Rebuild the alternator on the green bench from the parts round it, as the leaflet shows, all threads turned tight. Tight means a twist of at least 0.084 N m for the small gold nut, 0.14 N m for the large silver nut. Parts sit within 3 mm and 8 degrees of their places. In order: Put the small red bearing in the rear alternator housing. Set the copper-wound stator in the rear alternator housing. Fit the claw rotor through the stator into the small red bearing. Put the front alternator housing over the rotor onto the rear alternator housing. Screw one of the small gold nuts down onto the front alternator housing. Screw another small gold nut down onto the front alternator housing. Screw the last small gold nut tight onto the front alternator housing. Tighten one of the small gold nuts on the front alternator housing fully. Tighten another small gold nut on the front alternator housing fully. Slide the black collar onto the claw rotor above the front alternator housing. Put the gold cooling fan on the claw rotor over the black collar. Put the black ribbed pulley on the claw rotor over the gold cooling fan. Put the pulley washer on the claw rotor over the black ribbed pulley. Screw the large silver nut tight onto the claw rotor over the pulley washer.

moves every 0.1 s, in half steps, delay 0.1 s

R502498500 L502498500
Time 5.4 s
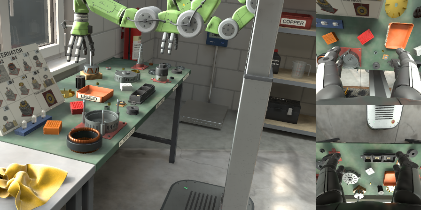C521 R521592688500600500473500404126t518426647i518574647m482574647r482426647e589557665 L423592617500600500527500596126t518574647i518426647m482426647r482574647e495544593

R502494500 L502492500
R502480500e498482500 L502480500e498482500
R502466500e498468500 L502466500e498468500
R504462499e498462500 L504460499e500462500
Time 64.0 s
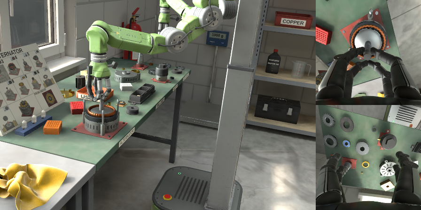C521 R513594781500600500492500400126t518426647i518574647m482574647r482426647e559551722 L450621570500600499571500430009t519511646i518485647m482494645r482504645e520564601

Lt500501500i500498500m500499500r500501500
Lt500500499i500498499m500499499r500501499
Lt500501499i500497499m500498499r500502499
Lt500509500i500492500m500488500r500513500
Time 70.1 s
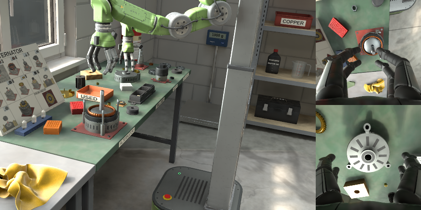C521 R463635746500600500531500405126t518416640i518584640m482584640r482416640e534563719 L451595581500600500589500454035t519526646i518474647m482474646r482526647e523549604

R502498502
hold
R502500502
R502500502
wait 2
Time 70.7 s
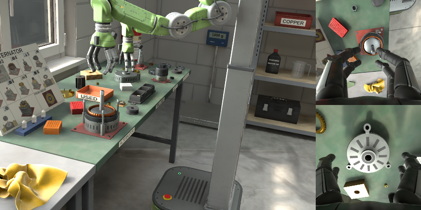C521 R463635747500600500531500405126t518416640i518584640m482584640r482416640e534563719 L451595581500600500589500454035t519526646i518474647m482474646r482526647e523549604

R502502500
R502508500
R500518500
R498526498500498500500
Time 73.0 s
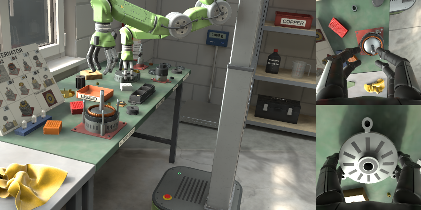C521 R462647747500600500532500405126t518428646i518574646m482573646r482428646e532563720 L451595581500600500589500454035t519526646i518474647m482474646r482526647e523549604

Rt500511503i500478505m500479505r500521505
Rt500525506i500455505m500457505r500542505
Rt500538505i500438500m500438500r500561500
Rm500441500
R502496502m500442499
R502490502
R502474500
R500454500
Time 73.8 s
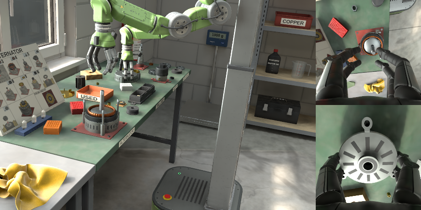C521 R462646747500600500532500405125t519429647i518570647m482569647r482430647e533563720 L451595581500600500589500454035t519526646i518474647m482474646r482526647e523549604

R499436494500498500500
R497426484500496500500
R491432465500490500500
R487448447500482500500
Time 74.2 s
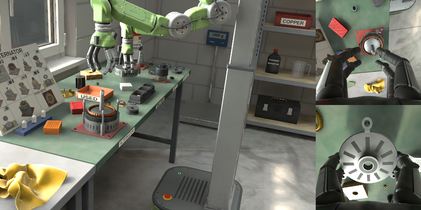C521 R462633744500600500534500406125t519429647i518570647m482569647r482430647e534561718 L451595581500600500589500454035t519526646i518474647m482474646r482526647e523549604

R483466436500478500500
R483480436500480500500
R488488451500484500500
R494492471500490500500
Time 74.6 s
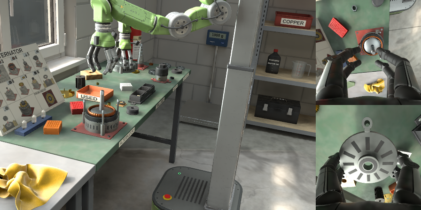C521 R458628731500600501548501412125t519429647i518570647m482569647r482430647e533560713 L451595581500600500589500454035t519526646i518474647m482474646r482526647e523549604

R499492486498496500500
R502494498
hold
hold
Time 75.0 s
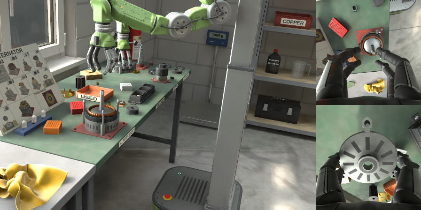C521 R457628729500600500551500414125t519429647i518570647m482569647r482430647e533560713 L451595581500600500589500454035t519526646i518474647m482474646r482526647e523549604

R502494500
B499504500
B498512500
B497520500
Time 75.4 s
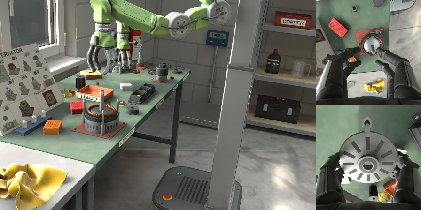C521 R457628728500600500551500414125t519429647i518570647m482569647r482430647e533560711 L451594581500600500589500454035t519526646i518474647m482474646r482526647e523549602

B497528500
B496536499
B494542499
B493547499
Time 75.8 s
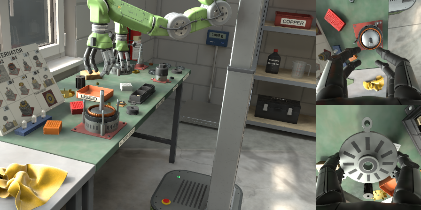C521 R455628715500600500550500414125t519429647i518570647m482569647r482430647e530560696 L449595567500600500589500454035t519526646i518474647m482474646r482526647e520549587

B493552500
B493556500
B492558499
B492559499
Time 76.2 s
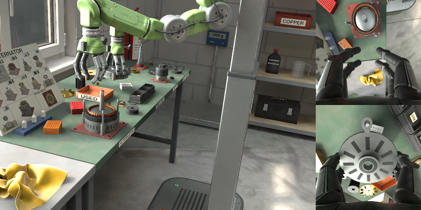C521 R451628691500600500550500414125t519429647i518570647m482569647r482430647e526560672 L444594544500600500589500454035t519526646i518474647m482474646r482526647e516549563

B492560499
B492560499
B492558499
B493554500
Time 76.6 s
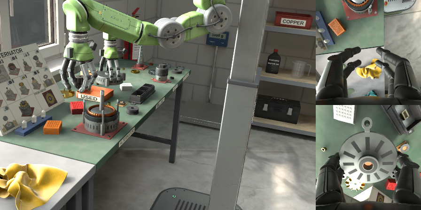C521 R446628665500600500550500413125t519429647i518570647m482569647r482430647e521560646 L439595518500600500589500454035t519526646i518474647m482474646r482526647e511549537

Rt499538504i501441499m501442499r501559499 B493550500
B494545499
B495539499
B496532499
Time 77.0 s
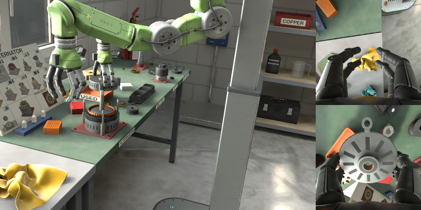C521 R442627643500600500550500413125t519429647i518570647m482569647r482430647e518560626 L435595496500600500589500454035t519526646i518474647m482474646r482526647e507549517

Ri501441499m501442499r501559499 B496525500
Ri501441499m501442499r501559499 B498517500
Ri501441499m501442499r501559499 B499509500
Ri501441499m501442499r501559499
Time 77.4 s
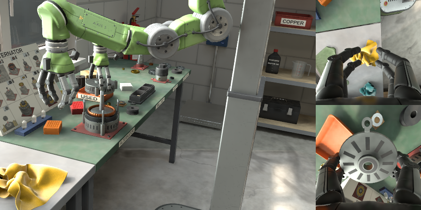C521 R440627634500600500550500413125t519429647i518570647m482569647r482430647e516560618 L433595486500600500589500454035t519526646i518474647m482474646r482526647e506549509

Ri501441499m501442499r501559499
Ri501441499m501442499r501559499
Ri501441499m501442499r501559499
Ri501441499m501442499r501559499
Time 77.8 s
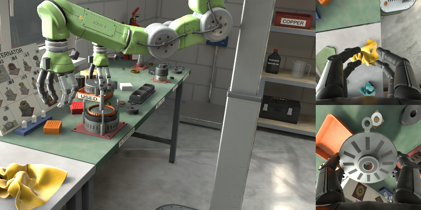C521 R441628635500600500550500413125t519429647i518570647m482569647r482430647e516560618 L433595487500600500589500454035t519526646i518474647m482474646r482526647e506549509

Ri501441499m502442499r501559499
Rt498538504i502441499m502442499r502559499
Ri502441499m502442499r502559499
Ri502441499m502442499r502559499
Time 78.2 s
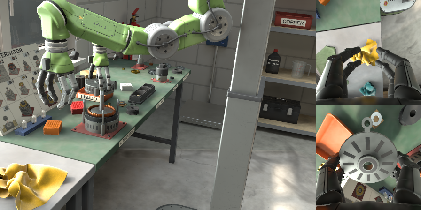C521 R440627634500600500550500413125t519429647i518570647m482569647r482430647e516560618 L433595487500600500589500454035t519526646i518474647m482474646r482526647e506549509

Ri502441499m502442499r502559499
R501492496i502441499m502442499r502559499
R499486486500498500500i502441499m502442499r502559499
R494478473500496500500i502441499m502442499r502559499
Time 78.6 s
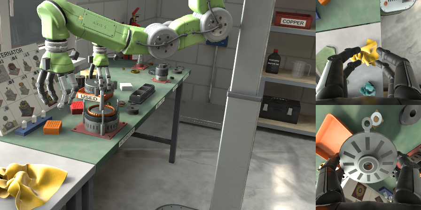C521 R440627633500600500550500413125t518429647i518570647m482569647r482430647e516560617 L433595487500600500589500454035t519526646i518474647m482474646r482526647e506549509

R489468457500494500500i502441499m502442499r502559499
R484458442500492500500i502441499m502442499r502559499
R482452432500490500500i502441499m502442499r502559499
R481450426500490500500i502441499m502442499r502559499
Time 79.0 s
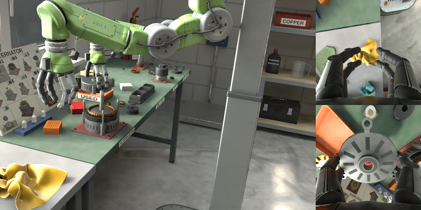C521 R437621623500600500554500416125t518429647i518570647m482569647r482430647e514557613 L433595487500600500589500454035t519526646i518474647m482474646r482526647e506549509

R481448424500490500500i502441499m502442499r502559499
R483450424500488500500i502441499m502442499r502559499
R481448424498488500500i502441499m502442499r502559499
R482452430498490500500i502441499m502442499r502559499
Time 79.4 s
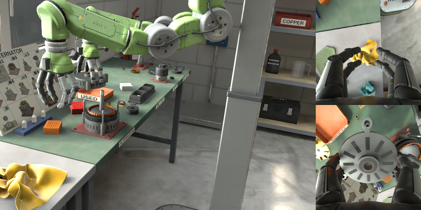C521 R432610606500600501561500421125t518429647i518570647m482569647r482430647e509553607 L433595487500600500589500454035t519526646i518474647m482474646r482526647e506549509

R486456440498492500500i502441499m502442499r502559499
R490464453500494500500i502441499m502443499r502559499
R494474469500496500500i502441499m502443499r502559499
R497484484i502441499m502443499r502559499
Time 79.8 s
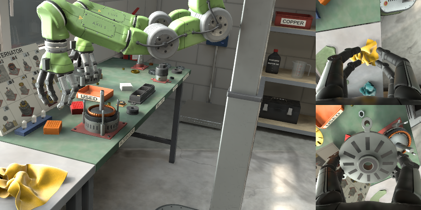C521 R429603594500600500566500425125t518429647i518570647m482569647r482430647e505548602 L433595487500600500589500454035t519526646i518474647m482474646r482526647e506549509

Ri502441499m502442499r502559499
Ri502441499m502443499r502559499
Ri502441499m502443499r502559499
Rt499539504i502441499m502443499r502559499
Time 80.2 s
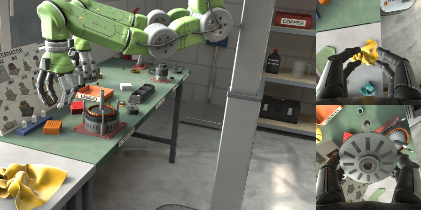C521 R428602592500600500566500425125t518429647i518570647m482569647r482430647e504548602 L433595487500600500589500454035t519526646i518474647m482474646r482526647e506549509

Ri502441499m502443499r502559499
R504494499i502441499m502443499r502559499
R507494496i502441499m502443499r502559499
R513496493500498502500i502441499m502443499r502559499
R520496490i502441499m502443499r502559499
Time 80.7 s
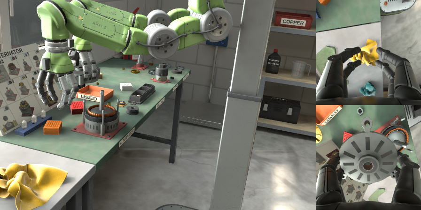C521 R429602592500600500566500425125t519429647i518570647m482569647r482430647e506549602 L433595487500600500589500454035t519526646i518474647m482474646r482526647e506549509

R527496482i502441499m502443499r502559499
R536498476i502441499m502443499r502559499
R540498474i502441499m502443499r502559499
R539498472i502441499m502443499r502559499
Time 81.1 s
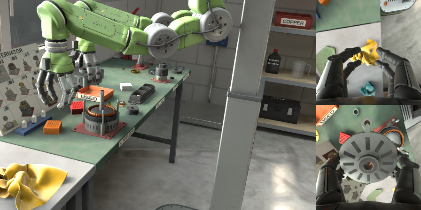C521 R435603587499600500567501425125t519429647i518570647m482569647r482430647e512552601 L433595487500600500589500454035t519526646i518474647m482474646r482526647e506549509

R539498472i502441499m502443499r502559499
R540498474500498498500i502441499m502443499r502558499
R539498472i502441499m502443499r502558499
R539498472i502441499m502443499r502558499
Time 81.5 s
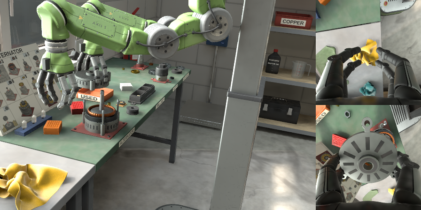C521 R443603581500600500567500426125t519429647i518570647m482569647r482430647e518554599 L433595487500600500589500454035t519526646i518474647m482474646r482526647e506549509

R540500474i502441499m502443499r502558499
R536504476498498500500i502441499m502443499r502558499
R531512480i502441499m502443499r502558499
R524526485i502441499m502443499r502558499
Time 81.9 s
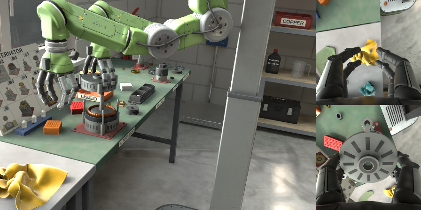C521 R450605575499600500568500426125t519429647i518570647m482569647r482430647e524557598 L433595487500600500589500454035t519526646i518474647m482474646r482526647e506549509

R516536491i502441499m502443499r502558499
R509538496i502441499m502443499r502558499
R504536499i502441499m502443499r502558499
R502526502i502441499m502443499r502558499
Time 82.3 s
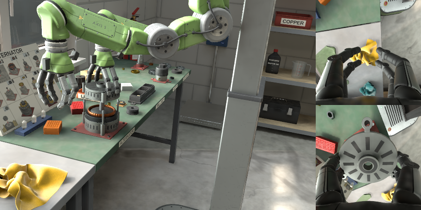C521 R453614573500600500568500427125t519429647i518570647m482569647r482430647e526561598 L433595487500600500589500454035t519526646i518474647m482474646r482526647e506549509

R502518502i502441499m502443499r502558499
R502514502i502441499m502443499r502558499
R502516502i502441499m502443499r502558499
R504520501i502441499m502443499r502558499
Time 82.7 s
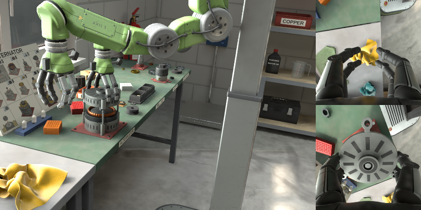C521 R453619573500600500568500426125t519429647i518570647m482569647r482430647e526563598 L433595487500600500589500454035t519526646i518474647m482474646r482526647e506549509

R502524502i502441499m502443499r502558499
R502530502i502441499m502443499r502558499
R502534500i502441499m502443499r502558499
R504530499i502441499m502443499r502558499
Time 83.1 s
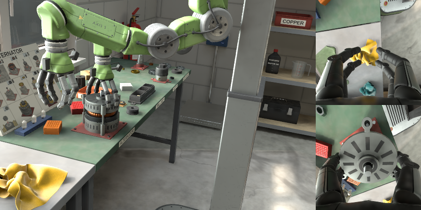C521 R453626573500600500568500426125t519429647i518570647m482569647r482430647e526565598 L433595487500600500589500454035t519526646i518474647m482474646r482526647e506549509

R504522501i502441499m502443499r502558499
R504512501i502441499m502443499r502558499
R504504501i502441499m502443499r502558499
Ri502441499m502443499r502558499
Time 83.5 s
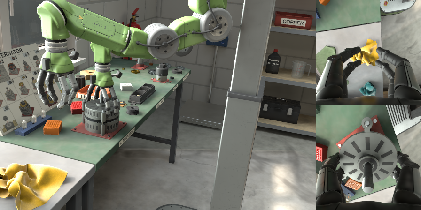C521 R453631573500600500568500427125t519429647i518570647m482569647r482430647e526566599 L433595487500600500589500454035t519526646i518474647m482474646r482526647e506549509

Ri502441499m502443499r502558499
Ri502441499m502443499r502558499
Ri502441499m502443499r502558499
R502498500t499530505i501455503m501457503r501544503
Rt499510503i500485504m500486504r500515504
R504498501t500499500i500501500m500501500r500499500
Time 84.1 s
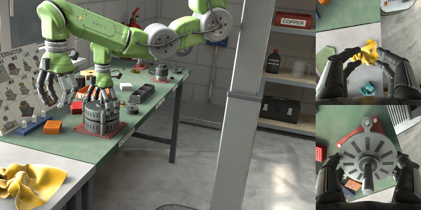C521 R453632573500600500568500427126t519429647i518570647m482570647r482430647e526566598 L433595487500600500589500454035t519526646i518474647m482474646r482526647e506549509

Rt500499500i500501500m500501500r500499500
Rt500499500i500502500m500501500r500499500
Rt500499500i500502500m500502500r500499500
Rt500496498i500505498m500506498r500495498
Rt500490494i500509495m500511495r500490495
Rm500509495
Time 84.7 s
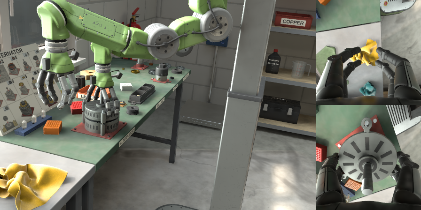C521 R453632573500600500568500427126t519422645i518577645m482577645r482423645e526566599 L433595487500600500589500454035t519526646i518474647m482474646r482526647e506549509

Rt500495496
Rt500500499r500498498
hold
hold
hold
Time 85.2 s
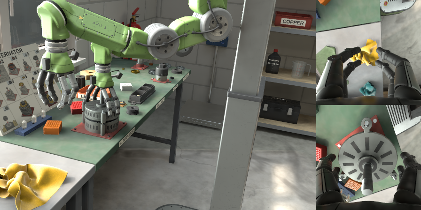C521 R453632573500600500568500427126t519417641i518582642m482583642r482417641e526566599 L433595487500600500589500454035t519526646i518474647m482474646r482526647e506549509

hold
R502494502
R502486502e498488498 Le498502500
R503472504
R504458507
R507448523
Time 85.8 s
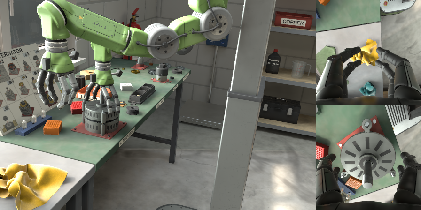C521 R453627573500600500568500427126t519417641i518582642m482583642r482417641e527564599 L433595487500600500589500454035t519526646i518474647m482474646r482526647e506549509

R509444543
R514454569
R516466589
R520474600
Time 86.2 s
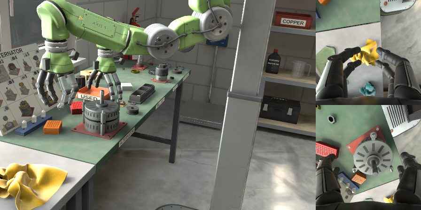C521 R455617585499600499568500427126t519417641i518582642m482583642r482417641e531562604 L433595487500600500589500454035t519526646i518474647m482474646r482526647e506549509

R523478604
R527478605
R529478604
R531480602
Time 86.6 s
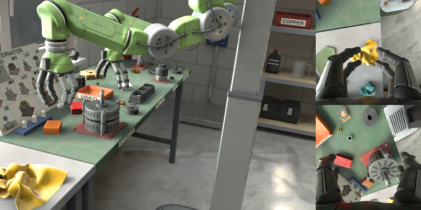C521 R460612607499600499568500427126t519417641i518582642m482583642r482417641e538561609 L433595487500600500589500454035t519526646i518474647m482474646r482526647e505549509

R533480602
R535478603
R539478600
R541480600
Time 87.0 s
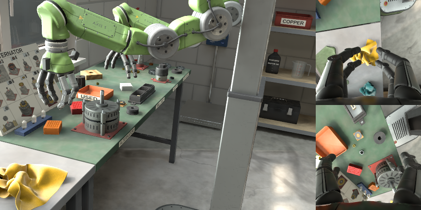C521 R467607629499600499568500427126t519417641i518582642m482583642r482417641e542558613 L433595487500600500589500454035t519526646i518474647m482474646r482526647e505549509

R543480600
R546478599
R548478596
R550478596
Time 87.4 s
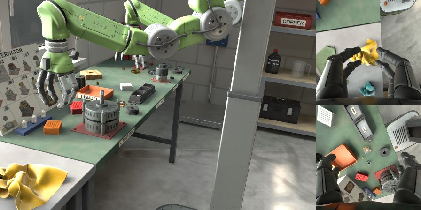C521 R477602650499600499568500427126t519417641i518582642m482583642r482417641e544555616 L433595487500600500589500454035t519526646i518474647m482474646r482526647e505549509

R554480595
R555480591
R555478589
R551480580
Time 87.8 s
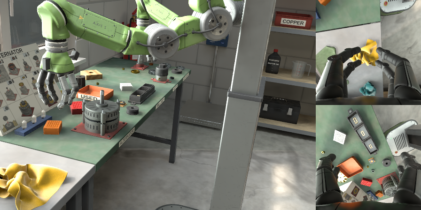C521 R488598671499600499568500427126t519417641i518582642m482583642r482417641e544551621 L433595487500600500589500454035t519526646i518474647m482474646r482526647e505549509

R544484567
R532488549
R522492528
R511496512
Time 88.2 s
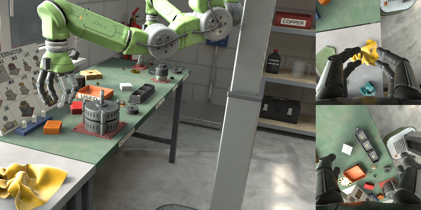C521 R497595684499600499568500427126t519417641i518582642m482583642r482417641e543549625 L433595487500600500589500454035t519526646i518474647m482474646r482526647e505549509

hold
R502498500502500500500
hold
hold
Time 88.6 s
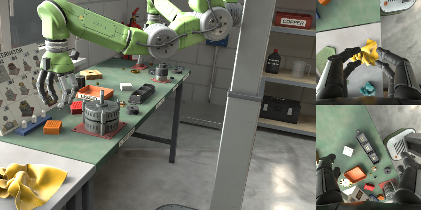C521 R497594685500600500568500427126t519417641i518582642m482583642r482417641e543549625 L433595487500600500589500454035t519526646i518474647m482474646r482526647e505549509

B501496500
B504489500
B508480501
R502504508 B510472501
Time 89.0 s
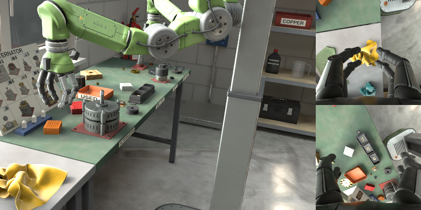C521 R497594687500600500568500427126t519417641i518582642m482583642r482417641e543549630 L433595489500600501589501454035t519526646i518474647m482474646r482526647e505549514

B513465500
B515459500
B517453501
B519448501
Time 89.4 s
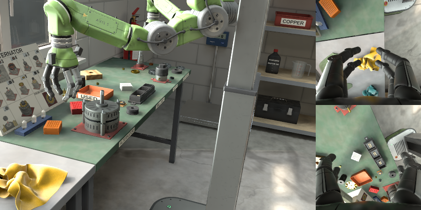C521 R496595705500600500568500427126t519417641i518582642m482583642r482417641e542549649 L433595507500600500589500454035t519526646i518474647m482474646r482526647e505549533

B521444501
B522441501
B522439501
B523437501
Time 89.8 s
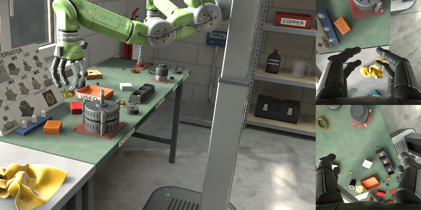C521 R495594731500600500568500427126t519417641i518582642m482583642r482417641e541549677 L432595533500600500589500454035t519526646i518474647m482474646r482526647e504549560

B523438501
B523439501
B522440501
B520443501
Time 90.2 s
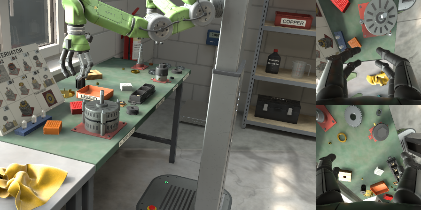C521 R493595761500600500568500427126t519417641i518582642m482583642r482417641e540549705 L431594563500600500589500454035t519526646i518474647m482474646r482526647e503549589

B519447501
B518453501
B516459501
B513465501
